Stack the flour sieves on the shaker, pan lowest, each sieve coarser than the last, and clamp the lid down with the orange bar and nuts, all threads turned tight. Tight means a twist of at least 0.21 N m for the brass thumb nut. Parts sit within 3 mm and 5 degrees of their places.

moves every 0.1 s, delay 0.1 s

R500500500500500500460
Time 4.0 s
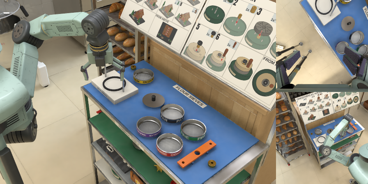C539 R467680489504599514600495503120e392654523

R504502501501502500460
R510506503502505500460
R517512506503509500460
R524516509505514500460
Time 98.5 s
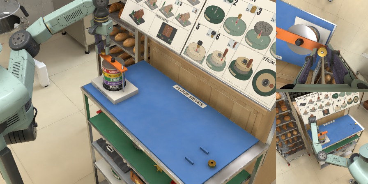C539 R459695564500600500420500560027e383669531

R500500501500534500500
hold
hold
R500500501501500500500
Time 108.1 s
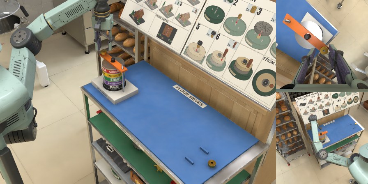C539 R461688561500600498402500520045e386665529

R527491462494483501500e518490495
R530497459493483500500e517492495
R531501457493483500500
R532504456494484499500
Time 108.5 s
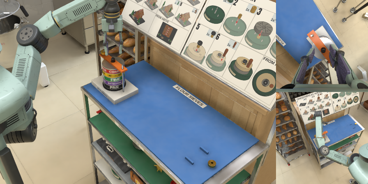C539 R474684545501599489400500495046e394661527

R532507457494485499500
R533509457494485498500
R532511458494485498500
R532512458495486498500
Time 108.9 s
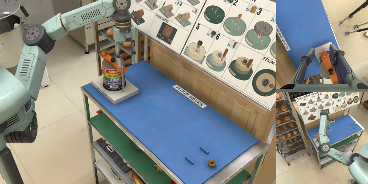C539 R486687529504598483403500475045e400661527

R533513457495486498500e519511503
R532513459495486497500e519513504
R532514460495486497500e518509501
R532514460495486497500e521514502
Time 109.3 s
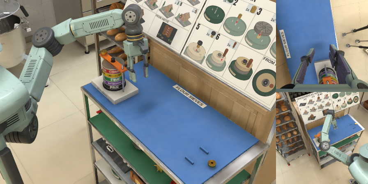C539 R501693509512597477412500453046e408664527

R533514458495486496500e523515501
R534515459496486496500e524517500
R533515460496486496500e526516498
R532515460496486496500e524511496
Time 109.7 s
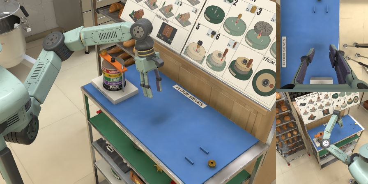C539 R515699492521594475423500436046e418669527

R532515461496486496500
R532515460497486495500
R533515459497486495500
R533516460497486495500
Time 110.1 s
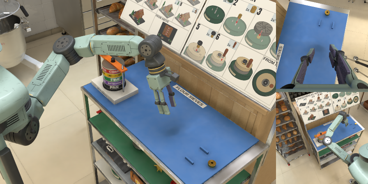C539 R527704477530592475436500423046e428671524

R533516461497486495500
R533517461497485495500e529509485
R533517460498485494500e531511483
R533518460498484494500
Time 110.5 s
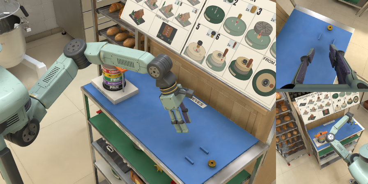C539 R543712458541589479456499410046e439672518

R532517462498484494500
R531517463499484493500
R529517467499486493500
R523513473499489495500e523507478
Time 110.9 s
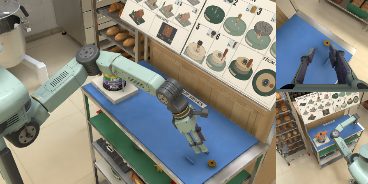C539 R555719443551585486475500403046e453672507

R516509482500491496500e519514485
R509505491e511513493
Re503504498
hold
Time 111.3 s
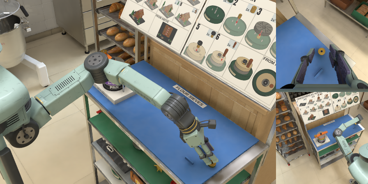C539 R562723435557582493487500401046e461676500

hold
R502507500
R503514500
R504518500
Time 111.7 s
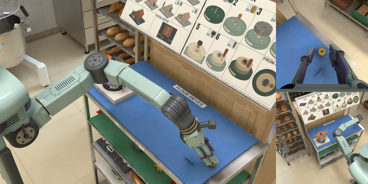C539 R563725435557582493487500401045e461676500

R505518499
R505516499
R503514500
R501508500
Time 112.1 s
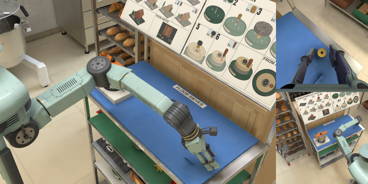C539 R565732435557582493487500401046e463680499

hold
R500500500
R500500500500500500460
R500500500500500500460
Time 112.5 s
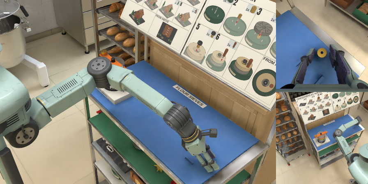C539 R565734435557582493487500401045e463681499

R500500500500500500460
R500500500500500500462
hold
hold
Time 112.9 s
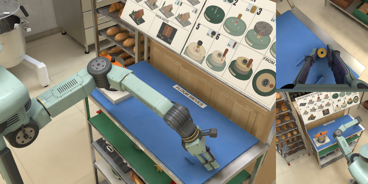C539 R565734435557582493487500401029e463681499

hold
hold
R499490502
R496480505500499500500
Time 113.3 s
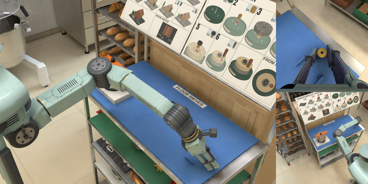C539 R565734435557582493487500401029e463681499

R487472515500496500500
R477471524500494500500
R470472532500493500500
R467475535500493501500e471495528
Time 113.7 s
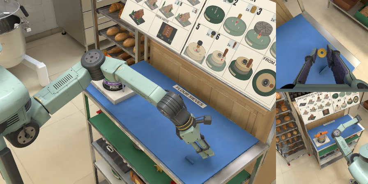C539 R560724440558582496492500400029e457675504

R467479537500493501500e470501529
R466481538500493501500e467497527
R465482538500493500500
R465483537500493501500e466500523
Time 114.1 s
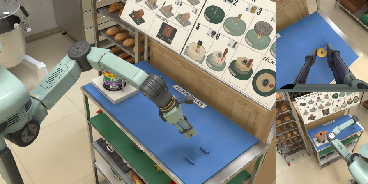C539 R544713457558582502503500400029e444673515

R466484537500493501500e468509523
R466485538500493501500e466507521
R465484539500493500500
R465484538500494501500
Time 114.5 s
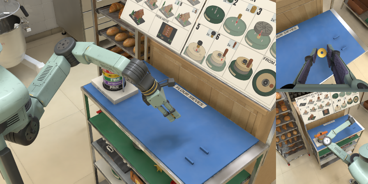C539 R529706473557582507513500401029e428674525

R465484538500494501500
R465485538500493501500
R466485538500493500500
R465485539501494500500
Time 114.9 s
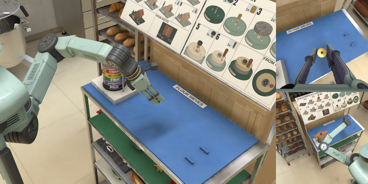C539 R514700488556582512522500402029e411673531

R465485538500494501500
R465485538500493501500e461505504
R464485540500493501500e461507503
R465486540500493500500e462507501
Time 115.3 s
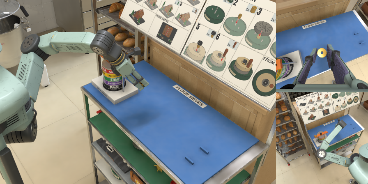C539 R501694502555582517530500404029e393675533

R465487539500493500500e462507499
R465488539500493501500
R466489539500493501500e463500493
R469490536500493500500e466498492
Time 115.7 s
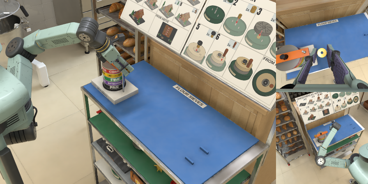C539 R484688521553582523540500408029e377678533

R475492529501494500500
R482495520500496500500
R491498510
R497499503
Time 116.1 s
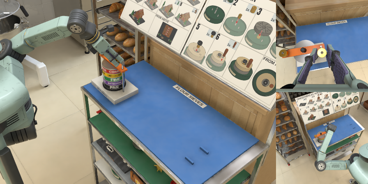C539 R474685531551582526546500411029e365678530

hold
hold
R508504504
R516508507
R517510508
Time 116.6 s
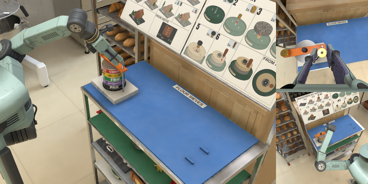C539 R474685532551582527546500411029e366678530

R513509507
R507509504
R503509502
R500510500
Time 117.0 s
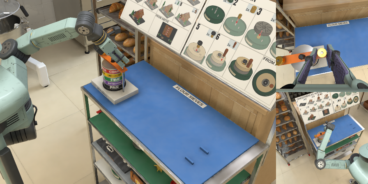C539 R480689535551582526546500411029e369680532

R500510499
R500506500
hold
R500501500
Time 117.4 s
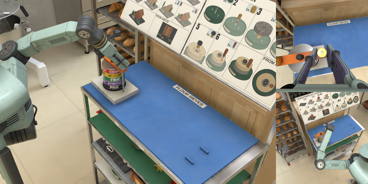C539 R481693535551582527546500411029e369681532

hold
R500501500500500500511
hold
hold
hold
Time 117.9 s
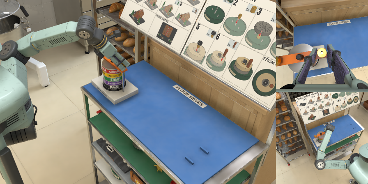C539 R481693535551582527546500411032e369681532

hold
R500500500498500503500
R501500500496500507500
R501500501494500512500
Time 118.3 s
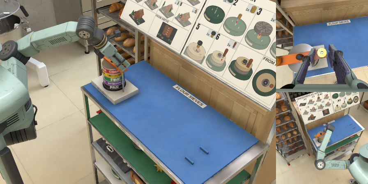C539 R481693535551582526546500411040e369681532

R501501500493500515500
R501501500491500517500
R502501500491500518500
R502500501491499518500
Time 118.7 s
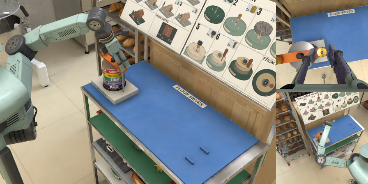C539 R481694535532593516546499411040e379674532

R501500501492499518500
R500500501493500516500
R501500500493497514500
R501500500495481508500
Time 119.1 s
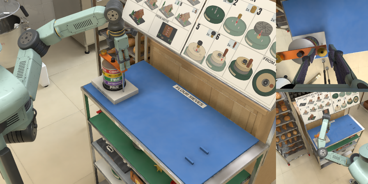C539 R481694535507600504547500412040e394668531

R501500500498463503500
R499500500500454500500e497490495
R499500500501452500500
R500500500501452500500
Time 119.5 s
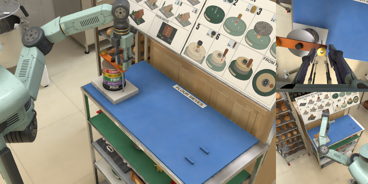C539 R482694535500600500574500433040e397664529

R500500500500452500500
R500500500500452499500e497492496
R500500501500452499500e498499500
R500500500500452500500e500499500
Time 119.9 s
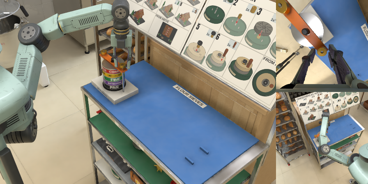C539 R482694535500600500600500505040e396659526

R500500500500452500500e501502501
R500500500500452500500
R500500500500456500500e499494497
R500499500500471500500
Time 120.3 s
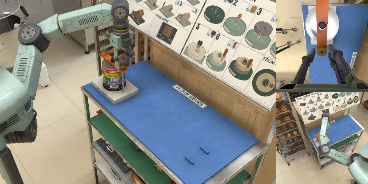C539 R482694535500600500573500568040e396659526

hold
hold
hold
R500500500500500500460
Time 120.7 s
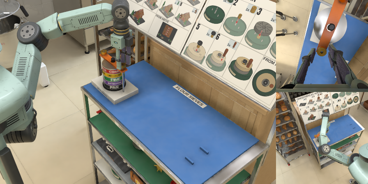C539 R482694535500600500553500585040e395657525

hold
hold
hold
hold
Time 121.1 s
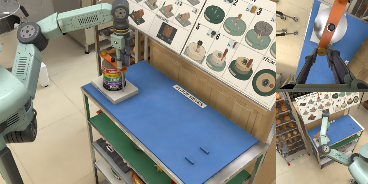C539 R482694535500600500553500585028e395657525

hold
hold
hold
R501500500500522500500
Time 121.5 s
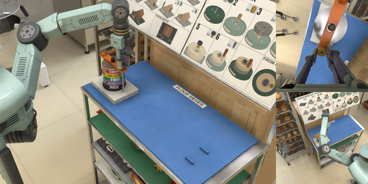C539 R481694535500600500553500585027e395657525

R501500500500544500500
R501500500500554500500
R501500500500555499500
R501500500500556499500
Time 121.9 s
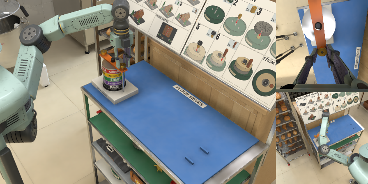C539 R481694535499600500587500549027e396661527

R501500500500556500500
R501500500500555500500
R501500500500555500500e502507503
R500500499500556500500
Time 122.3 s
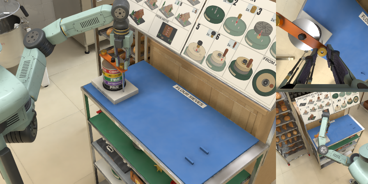C539 R482694536500600500593500463027e398667530

R500500499499556500500e501504501
R500500499499555500500e499498499
R500500499500554500500
R500500500500554500500e499498499
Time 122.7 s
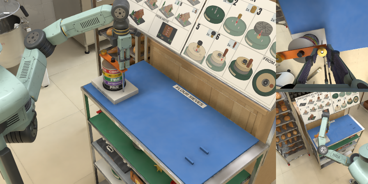C539 R482694536500600500545500411027e398668530

R500500500500554500500
R500500500500554500500e501502501
R500500500500554500500e500499500
R500500500500554500500
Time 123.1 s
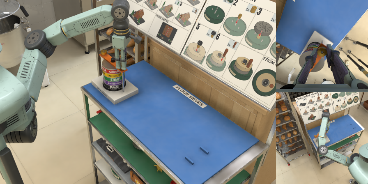C539 R482694535500600500460500408027e399668531

R500500500500555500500e499498499
R500500500500554500500e499497499
R500500501500554500500e501500500
R500500501500555500500e499498499
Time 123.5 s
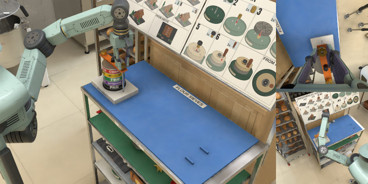C539 R482694535500600500407500464027e398668530

R500500501501555500500
R500500501501553500500e500498499
R500500501500555500500e500499500
R500500501500555500500e501502501
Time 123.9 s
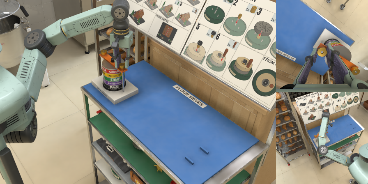C539 R482694535500600500409500541027e398668530

R501500501500555500500e500498499
R501500501500555500500
R501500501501551500500
R501500501500532499500
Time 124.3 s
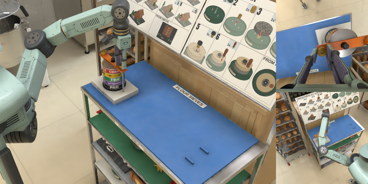C539 R481694535499600500466500594027e399668531

R501500501500513499500
hold
hold
R501500501501500500510
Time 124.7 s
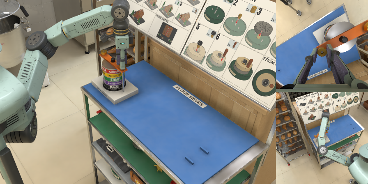C539 R481694535500600499485500599027e399670531

hold
hold
hold
R500500500500496499500
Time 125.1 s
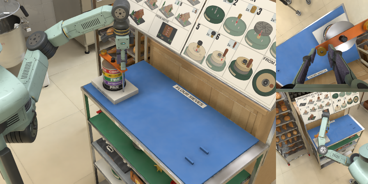C539 R482694536499600500486500599037e400670531

R500500500500477499500
R500500500500456500500
R500500500500446500500
R500500499500444500500e494483493
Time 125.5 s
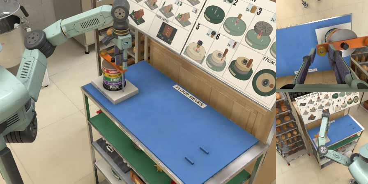C539 R482694536500600500446500584037e399668531

R500500500500442500500
R500499500500444500500
R500500500500443499500
R500500500500443499500e496491495
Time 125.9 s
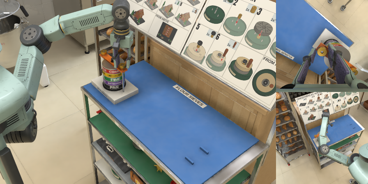C539 R482694535499600500404499527037e397661528

R500500500500443500500e498495497
R500500500500444500500e500502501
R500500500500444500500
R500500500500445499500e501503502
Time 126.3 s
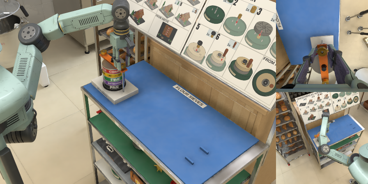C539 R482694535500600500421500439037e396659526

R500499500500444500500
R500500500500443500500e501504502
R500499500500443500500
R500501500500444500500e500503501
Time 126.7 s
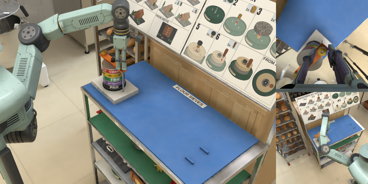C539 R482694535500600500491500400037e396659526

R500500500500443500500
R500501500500443500500e500503502
R500499500500443500500e499499500
R500500500500442500500e500503502
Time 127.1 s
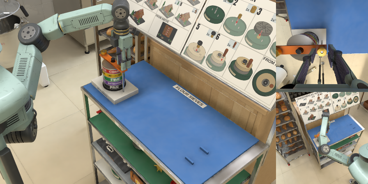C539 R482694535500600500567500426037e396659526

R500500500500443500500e499499499
R500500500500444500500e500502501
R500500500500443500500e500498499
R500500500500443500500e500502501
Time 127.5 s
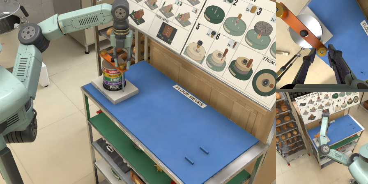C539 R482694535500600500600500499037e396659526

R500500500500442500500e499498499
R500500500500443500500e500499499
R500500500500443500500e500497498
R500500500500446500500
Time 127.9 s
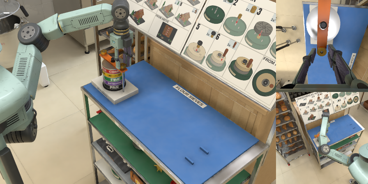C539 R482694535500600500568500573037e396659526

R500500500500466500500
R500499500500487500500
hold
R500500500500500500463
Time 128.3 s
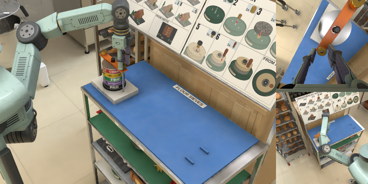C539 R482694535500600500534500594037e395656524

hold
hold
hold
hold
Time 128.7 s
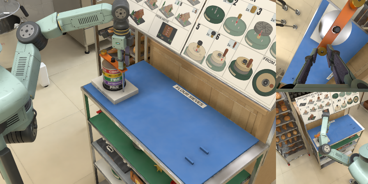C539 R482694535500600500534500594028e395656524

hold
R500500501
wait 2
R500501501500523500500
R500501501500546500500e504517510
